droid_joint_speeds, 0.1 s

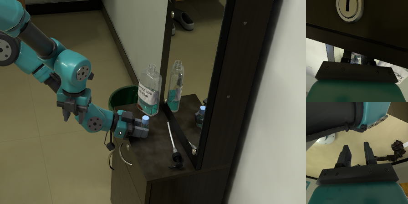R joints -13 58 95 -33 37 151, 674 -94 184, 0 0 -100, 94 -33 0, 36. L joints -11 100 39 15 -33 -31, 918 -6 31, 96 -13 -25, 13 99 0, 26. Camera 643 -1311 1254, 17 75 -63, 98 -16 8

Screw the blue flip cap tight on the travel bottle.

[0.00, 0.00, 0.00, 0.00, 0.00, 0.00, 0.61, 0.00, 0.00, 0.00, 0.00, 0.00, 0.00, 1.00]
